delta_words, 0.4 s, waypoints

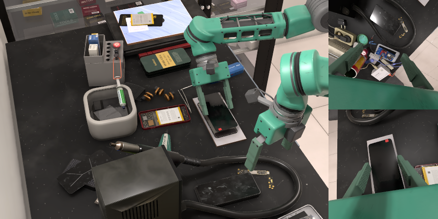R 149 1005 981, 22 72 -65, -95 0 -32, 71. L 223 805 648, -10 99 2, 82 7 57, 104. Base. Camera 1807, -1 71 70, 100 2 0

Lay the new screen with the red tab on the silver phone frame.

R down 21 near 3 tipaway 0 close 3 L right 0 B500499500
